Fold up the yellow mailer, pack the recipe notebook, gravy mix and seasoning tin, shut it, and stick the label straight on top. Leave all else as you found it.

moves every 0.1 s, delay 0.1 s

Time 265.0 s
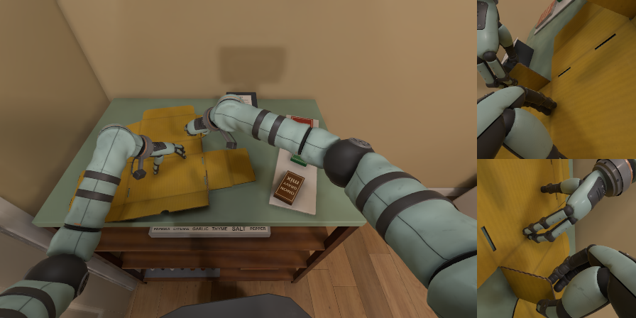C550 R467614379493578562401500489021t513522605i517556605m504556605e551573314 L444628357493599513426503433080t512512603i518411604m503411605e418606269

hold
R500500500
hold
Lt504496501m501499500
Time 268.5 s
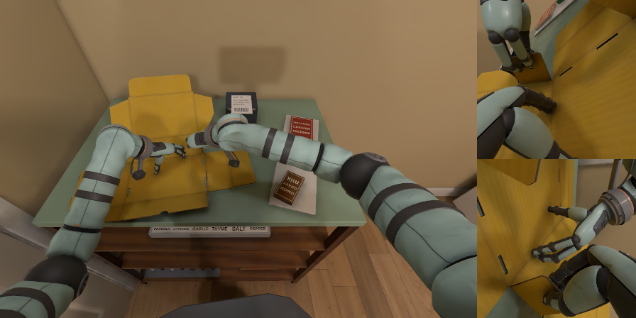C550 R469615366492572569401500489000t510533604i519543605m503544604e561579311 L444628356493599514426504433080t513510603i518411604m506410605e418606269

R504510482503500501500
R504512484503500501500
R503513488503500500500
R502513491 Lm496497501
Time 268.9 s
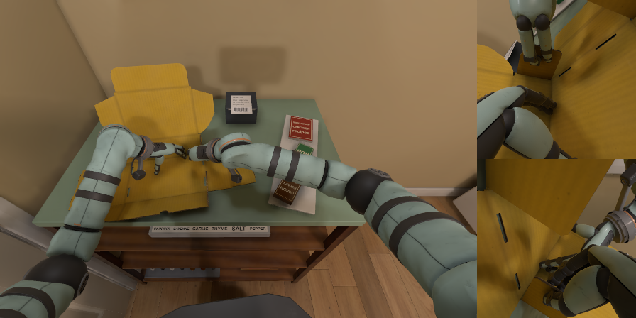C550 R470619359491567574401500489000t511533604i519543605m503544604e565586307 L444628357493599513425504434080t512510603i518411604m506412606e418606269

R501511493 Lm495497500
R501509496 Lt504495501
R501507498t508520491i498488494 Lm494496500
Lt505496501
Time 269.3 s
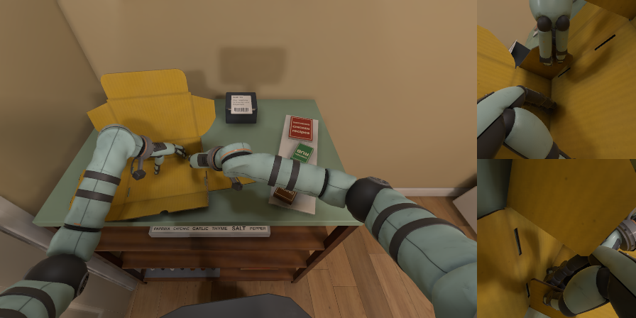C550 R471622357491566574401500489000t510533604i519543605m503544604e566590305 L444628357493599513425503434080t512510603i518411604m507412606e418606270

R500503501 Lm493495500
R499498504i494487493m501494498
R499493507
R499490510497500499500 Lt506496502m492495500
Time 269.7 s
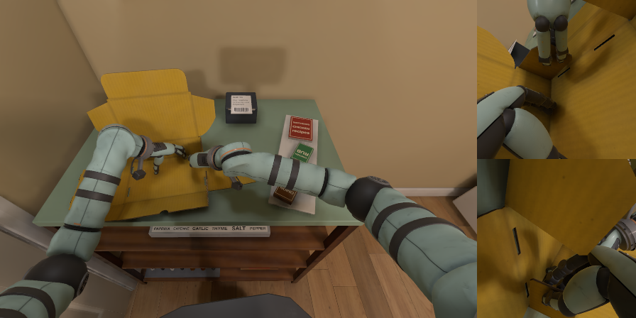C550 R470621358491566574401500489000t511532604i520542604m504543605e566590305 L444628357493599513425503434080t512510603i518411604m506412606e418606270

R498490512496500499500t508521491i498488495m500494497 Lm492494500
R497490513497500500500 Lm491494499
R497491513497500500500
R498491514497500499500 Lt506497501
